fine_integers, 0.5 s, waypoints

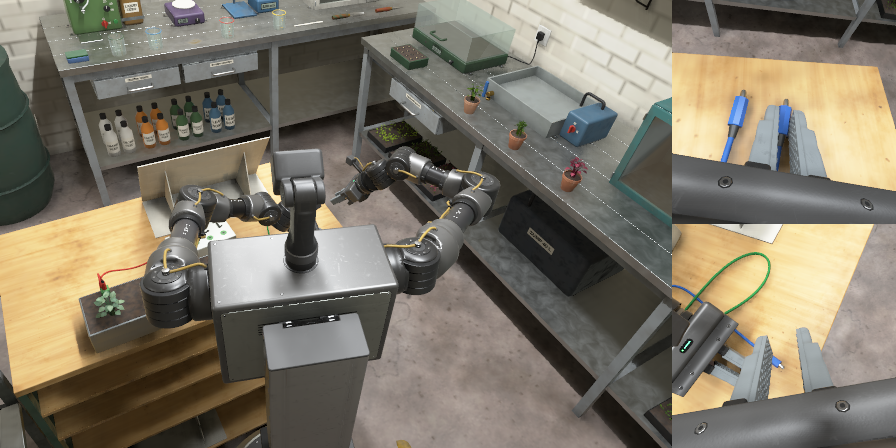R 608 -224 137, 42 51 -75, 78 -63 0, 24. L 545 -192 16, 7 -75 -65, -100 -9 0, 11. Base. Camera -623 134 1257, 69 -20 -69, -21 -97 7
60828,-22373,13727,-24212,-11612,-9154,2416,54457,-19229,1574,17986,-16436,8265,1120,0,0,0

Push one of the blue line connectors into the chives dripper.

60820,-22333,13759,-24214,-11613,-9154,2416,54558,-16545,6997,17994,-16432,8278,19,1,0,-4
